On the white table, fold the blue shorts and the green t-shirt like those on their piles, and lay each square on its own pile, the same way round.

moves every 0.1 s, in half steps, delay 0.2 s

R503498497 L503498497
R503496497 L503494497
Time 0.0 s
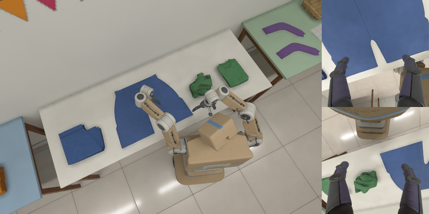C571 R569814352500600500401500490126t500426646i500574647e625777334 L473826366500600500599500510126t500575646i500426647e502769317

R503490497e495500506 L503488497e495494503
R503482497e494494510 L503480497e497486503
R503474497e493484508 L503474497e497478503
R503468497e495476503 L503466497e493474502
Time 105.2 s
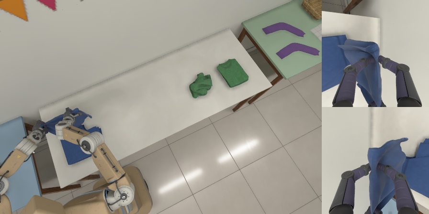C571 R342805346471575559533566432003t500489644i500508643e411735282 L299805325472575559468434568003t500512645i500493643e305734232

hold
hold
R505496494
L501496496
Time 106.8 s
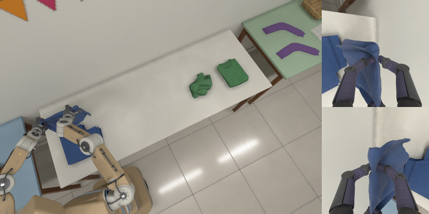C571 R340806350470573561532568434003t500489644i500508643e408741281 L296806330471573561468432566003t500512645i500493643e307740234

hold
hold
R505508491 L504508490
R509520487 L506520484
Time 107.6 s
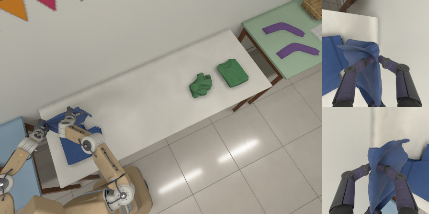C571 R341811349470573561532568434003t500489644i500508643e410742282 L297811327471573562468432566003t500512645i500493643e305741233

R510524482 L509524481502500501500
R512524481 L509524481
R512524481503500500500 L509524478
R510524480 L509524478
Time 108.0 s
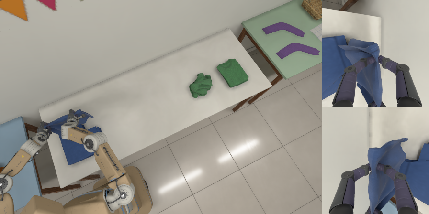C571 R343817345470573562532568434003t500489644i500508643e412744284 L299817324470573562469431566003t500512645i500493643e303743233

R510524480 L510524480502500501500
R510524480 L510524480
R512524481502500501500 L509524478
R510524480 L509524478
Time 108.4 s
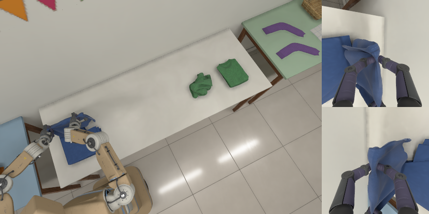C571 R345823342470572563531569435003t500489644i500508643e413746286 L301823321470572563469431565003t500512645i500493643e301745232

R513524477 L510522477502498501500
R514522472 L511522472
R515522471502500501500 L514522469502500501500
R514520472 L512520471
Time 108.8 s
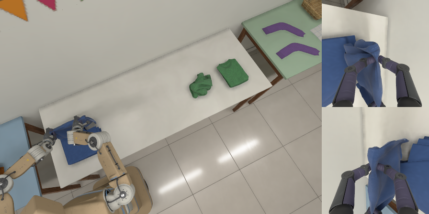C571 R347829338470572563531570435003t500489644i500508643e415749287 L302829316469572563469430565003t500512645i500493643e299748232

R514522472503500500500 L512522471503500500500
R515522471 L512522471
R515522471 L512522471
R515522471502500501500 L515520471502500501500
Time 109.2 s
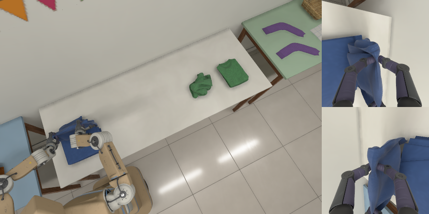C571 R350834332469571564531571437003t500489644i500508643e416751288 L305834310469571564469429564003t500512645i500493643e298750232

R514522472 L515522471e505512504
R514522472 L514522469502500501500
R514522469 L512522471
R512520471503500500500 L513520474502500501500
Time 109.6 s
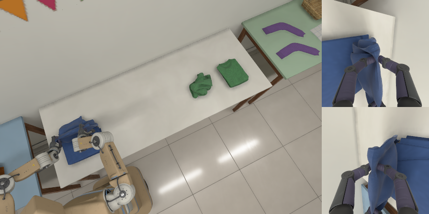C571 R352839326469570564530572437003t500489644i500508643e417754288 L308840305469570564470429563003t500512645i500493643e297753232

R507510483 L509512481
R504502493
hold
hold
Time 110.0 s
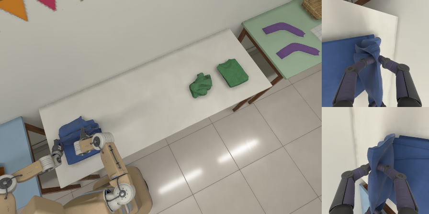C571 R354843322469569565530572438003t500489644i500508643e417757288 L310843300469569565470428563003t500512645i500493643e298756232

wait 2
R500494500 L500496497
hold
R498496499
L500496497
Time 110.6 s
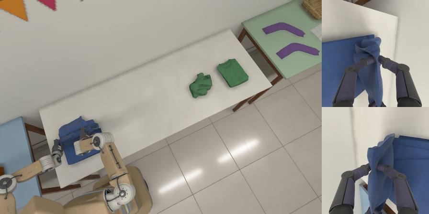C571 R354843322469569565530572438003t500489644i500508643e417757288 L310843300469569565470428563003t500512645i500493643e298756232

hold
hold
hold
R507508483 L505506483
R512518468502500501500 L511518470502500501500
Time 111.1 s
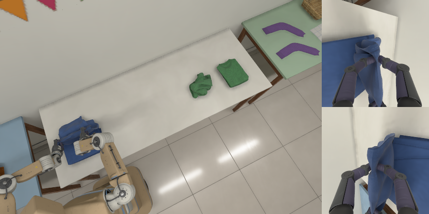C571 R354843322469569565530572438003t500489644i500508643e417757288 L310843300469569565470428563003t500512645i500493643e298756232

R513522464 L513524464
R512522465502500501500 L513524464502500501500
R513524464502500501500e489520491 L510522464503498500500
R513524464 L513524464503498500500e494538492
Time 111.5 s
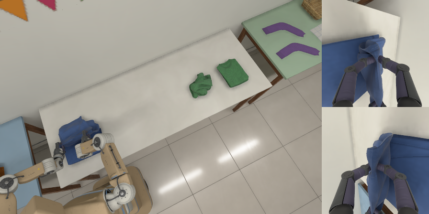C571 R356847316468569565530573438003t500489644i500508643e417760287 L312847295469569565471427562003t500512645i500493643e298759232

R512522462502502501500 L512524465502500501500e492538491
R510522464 L512522465502500501500
R513524464503500500500 L512522465
R513522467 L512522465503500503500
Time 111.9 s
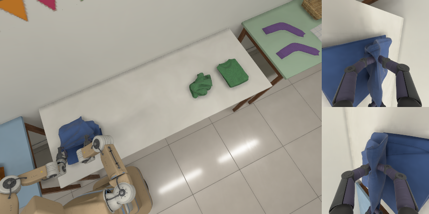C571 R358853309468568566529574439003t500489644i500508643e415765286 L314853288468568566471426561003t500512645i500493643e297766230

R512520468502500501500 L512520468
R512516471502500501500 L514514472
R513512474503500500500 L514510475503498500500
R513510474 L513512474
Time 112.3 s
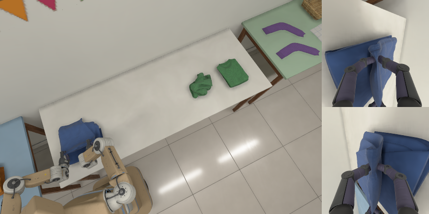C571 R361858302468567567529574440003t500489644i500508643e414771283 L317858281467566567471425560003t500512645i500493643e298772229

R513510474503500503500 L513512474503500503500
R513512474 L513512474
R514512475 L513512474502500501500
R513512477503500500500 L511512475502500501500
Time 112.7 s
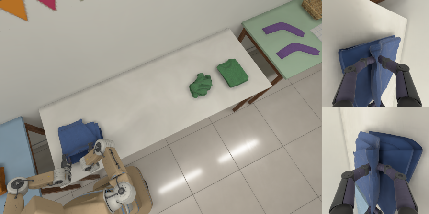C571 R363861297467565568528576441003t500489644i500508643e414776282 L319861276467565568472424559003t500512645i500493643e299777228

R508506485 L507504483
hold
R501496496
L501498498
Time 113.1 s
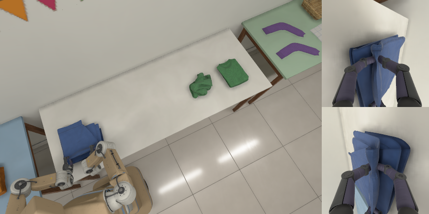C571 R365864294467564569528577442003t500489644i500508643e414781280 L321864272467564569472423558003t500512645i500493643e300782226

hold
hold
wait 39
R504498493 L504496493
R506498490 L505496488
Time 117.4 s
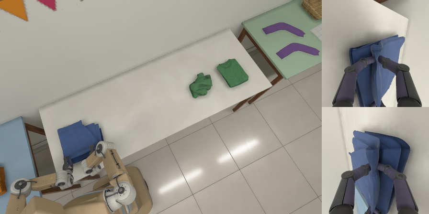C571 R365864294467564569528577442003t500489644i500508643e414781280 L321864273467564569472423558003t500512645i500493643e300782226

R508498488 L508498485501500498500
R506496487 L508498485
R506498487 L508498488
R508498485 L506498487
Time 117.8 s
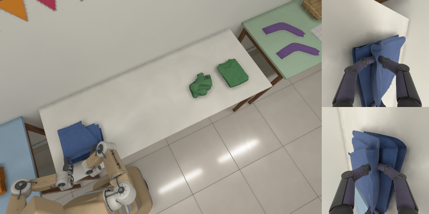C571 R366864292467564569528577442003t500489644i500508643e415783279 L322864271467564569472423558003t500512645i500493643e300784225

R508498488e514518499 L506496487e494516489
R508498488e516518500 L506496487e491518486
Le495508493
R502496494
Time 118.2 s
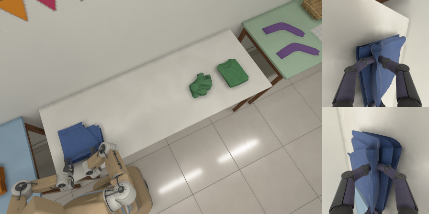C571 R367864290467564569528576442003t500489644i500508643e417786279 L323864269467564569472423558003t500512645i500493643e299787223

L503496497
hold
Ri500474485 Li500525486
Rt500511494i500484492 Lt500488494i500515493
Rt500494500i500505501e507502504 Lt500506499i500494501e494500498
R503496497500502500500t500482502i500521503 Lt500518501i500478504
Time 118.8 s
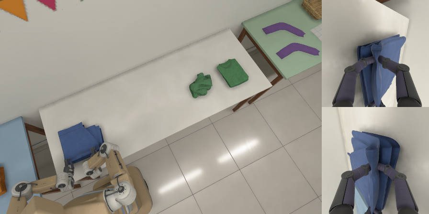C571 R367864289467564569528577442003t500489644i500508643e418787278 L323864268467564569472423558003t500512645i500493643e299789222

Rt500480502i500524503 Lt500520502i500475504
Rt500483501i500522502 Lt500516502i500478503
Rt500493500i500514501 Lt500506501i500482502
Rt500499500i500514502 Li500482502
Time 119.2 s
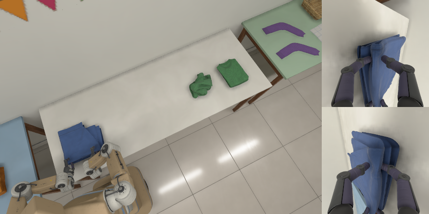C571 R367864289467564569527577442029t500474646i500520645e419789278 L323864268467564569472423558027t500526645i500482645e298790221

Ri500514502 Lt500499500i500481502
Ri500515502 Li500480503
Rt500501500i500515502 Li500479503
Ri500516502 Li500478503
Ri500517503 Li500477502
Ri500518503 Li500475502
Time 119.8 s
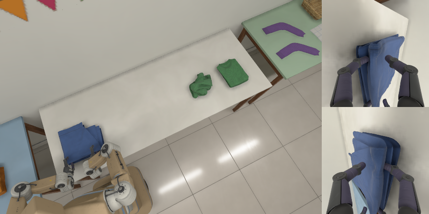C571 R367864290467564569527577442041t500468646i500526645e419789278 L323863268467564569472423557039t500532646i500476645e298790221

Ri500519503 Li500474502
Ri500519502e505498504 Li500473502
Ri500520502 Li500472502e498500499
Ri500521502 Li500471502
R501502496i500522502 Li500471502
Li500470502
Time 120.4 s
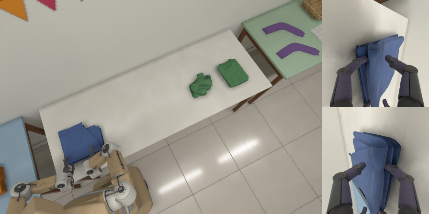C571 R367864290467564569527577442042t500468646i500527646e421789279 L323863269467564569472423557041t500532646i500474645e297789221

Ri500523502 Li500469502
R502502494i500523502 L504506493i500468501
Ri500524502 Li500467501
R502502494i500524502
Ri500525501 L504506493i500466501
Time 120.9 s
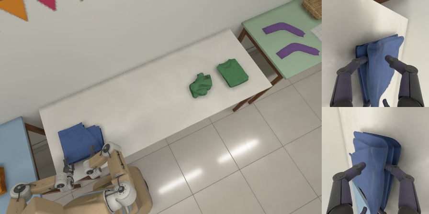C571 R367863290467564569527577442043t500468646i500528646e421789279 L323863269467564570472423557042t500532646i500473646e297790220

R506500487i500525501 L508504485i500465501
R510498480i500525501 L511502478i500464501
R510498477e525530490 L513500474i500464500e491532471
R510496477e529532488 L511498475i500466499e490530469
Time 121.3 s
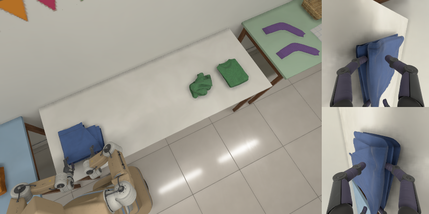C571 R368863289467564569527577442046t500468646i500532647e422791278 L324863268467564569472423557044t500532646i500471647e297791219

R509492481502500501500i500503500e528532487 L509496481502500501500i500488499e493526472
R510490480i500485499e527530484 L512490481i500520500e494524473
R510490480i500481499e527528484 L510490480i500527500e494522473
R510486480i500485499e527526484 L510488480i500523499e494520473
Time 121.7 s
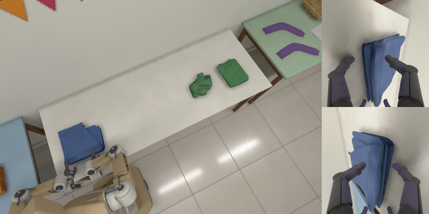C571 R370862285467565569527576442064t500468646i500549648e428799275 L326863263467564569472423558073t500532646i500442647e295799212

R510476480e537532479 L510476480e489524464
R509464478e544536475 L512464481e489528455
R510458480e542530476 L509460481e493528454
R510460482e534522479 L507460483e498524460
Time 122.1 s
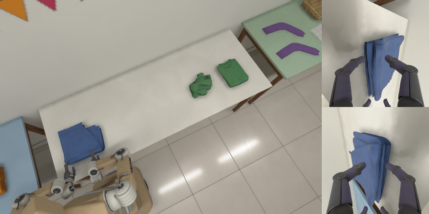C571 R371859281467565569527576441047t500469646i500532647e436806271 L328859259467564569472423558047t500532646i500468647e293805204

R506474490 L505474488e489504485
L501490496e481482513
Le477470523
Le479470524
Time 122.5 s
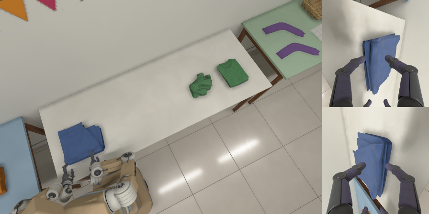C571 R373853278467565569527576442046t500469646i500532647e444812266 L329853256467564569472423558047t500532646i500468646e292809196

Le481474521
Re501486520
Re501472535
Re501468538
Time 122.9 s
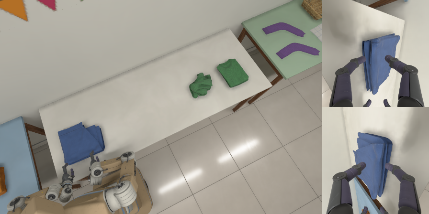C571 R373853278467564569527577442046t500469646i500532647e443812266 L329853257466564569472423558047t500532646i500469646e288804201

R501498498e499470534
Re498470530
R499488504496500499500t500490500i500509500e509478524 L499488504498500499500t500510500i500490500
R496468520490500496500 L493468517491500495500
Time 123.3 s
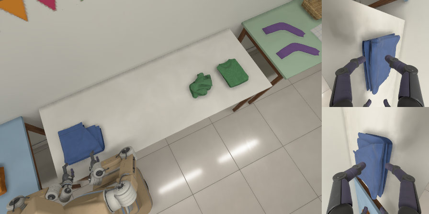C571 R373853278467564569527577442046t500469646i500532647e443806273 L329853257467564569472423558047t500532646i500469646e287803201

R494452534487498494500 L485452529487500494500
R495448539487498494500 L479446532487500494500i500496500
R496448541487500494500 L479446532487502494500
R494446543487500494500 L478446534487500494500
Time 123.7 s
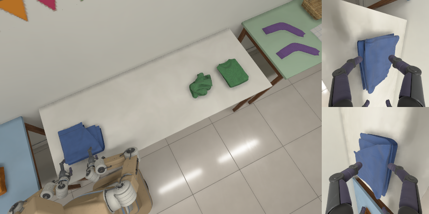C571 R372846283470571564530571436064t500459646i500540647e449807272 L326846261469570564469429563065t500541646i500460646e287808194

R496446541487500494500 L475444534488500495500
R497448543487500494500 L477446533488500495500
R496450541488502492500 L478448531487500494500
R494448540488502492500 L479446532486498495500
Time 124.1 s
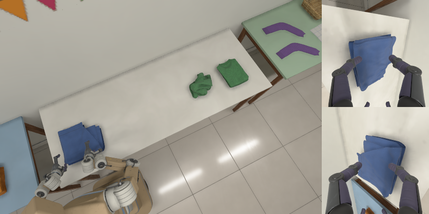C571 R371835292473579555534561429065t500459646i500540647e447818256 L321836268473579556466438571066t500541646i500459647e302818186

R496458531491500495500 L485456526490498496500
R498476514 L494474513496500499500
hold
L503496497
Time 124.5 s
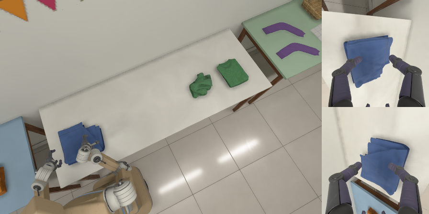C571 R369827300477585548536553423065t500459646i500540647e433818251 L317827275477585548463447576066t500541646i500459647e316818195

R503496497500500500500 L501498498500500500500
R501498498
L501498498
hold
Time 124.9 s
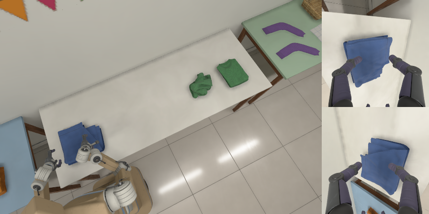C571 R370826300477585548536553424065t500459646i500540647e432817251 L317826275477585548463447576066t500541646i500459647e317818196

hold
B500495500
B501485500
B501473500
B502461500
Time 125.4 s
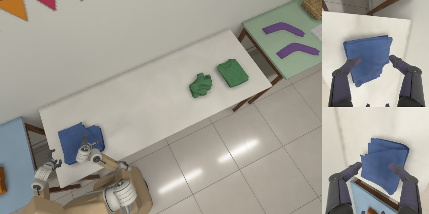C571 R370826300477585548536553424065t500459646i500540647e433817251 L318826275477585548463447576066t500541646i500459647e317818196

B502451500
B503445499
B503439499
B503435499
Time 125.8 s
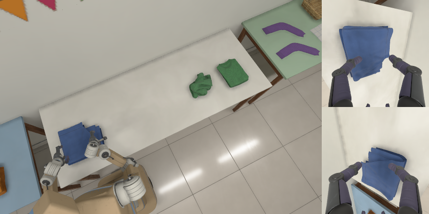C571 R384826308477585548536553424065t500459646i500540647e447818258 L332826282477585548463447576066t500541646i500459647e331818204

B503435500
B503436500
B503440499
B502446499
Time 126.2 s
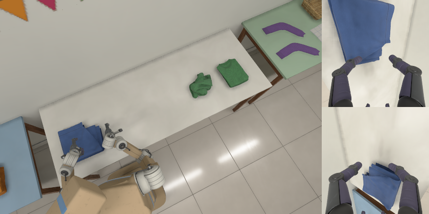C571 R409826320477585548536553423065t500459646i500540647e471817271 L356826295477585548464447576066t500541646i500459647e356818217

B502452500
B502463500
B501474500
B500486500
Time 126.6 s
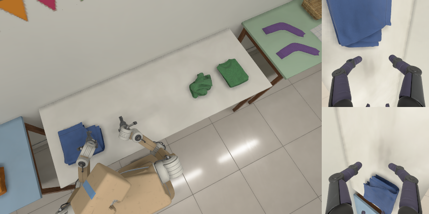C571 R430826332477585548536553423065t500459646i500540647e492817282 L378826307477585548464447577066t500541646i500459647e376818228

B500494500
B501495500
B501490500
B502484500
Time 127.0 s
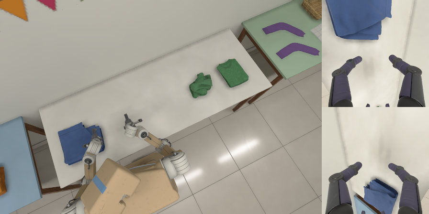C571 R437826335477585548536553423065t500459646i500540647e499817286 L384826310477585548464447576066t500541646i500459647e383818231

B502479500
B502473499
B503467499
B504462500
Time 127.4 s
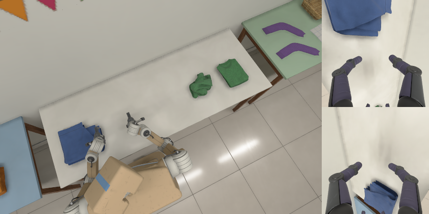C571 R442826338477585548536553423065t500459646i500540647e505817289 L390826313477585548464447576066t500541646i500459647e389818235

B504457500
B504453500
B504449500
B505445499
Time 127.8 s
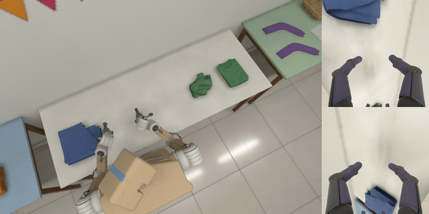C571 R456826346477585548536553423065t500459646i500540647e519817297 L404826322477585548464447577066t500541646i500459647e403818243

R501496498 B505440499
B506437500
B506433500
B506432499
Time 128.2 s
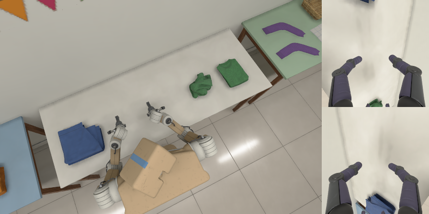C571 R477826358477585548536553423065t500459646i500540647e539817309 L425826333477585548464447577066t500541646i500459647e424818255

B506429499
B506429500
B506427500
B507426499
